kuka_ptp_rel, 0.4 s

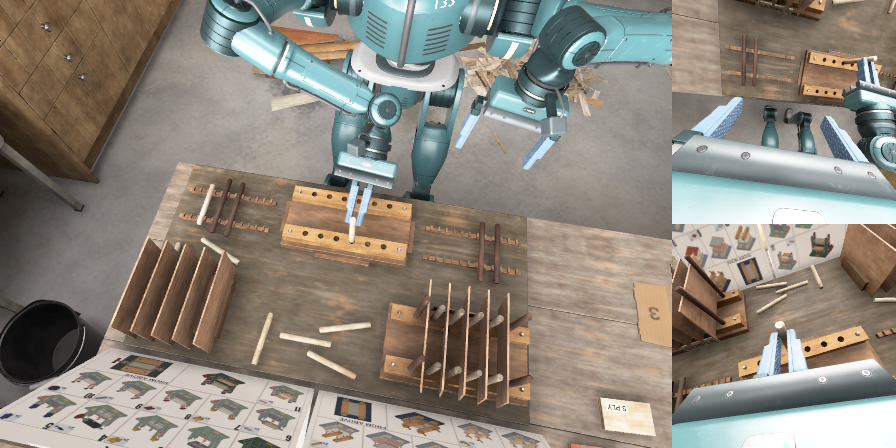R joints 111 14 -114 111 -132 78 -68, 525 -20 147, 81 -4 -59, -5 -100 0, 11. L joints 126 53 -95 110 -66 93 -122, 412 195 287, 17 -13 -98, -4 -99 13, 110. Torso joints 363. Base. Camera 893 35 874, -43 -11 -90, -24 97 0

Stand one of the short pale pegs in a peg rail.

R: PTP_REL {A1 -1.57, A2 -0.49, A3 -1.15, A4 -0.22, A5 -1.91, A6 -0.12, A7 1.34}
R: GRIP(0.1)
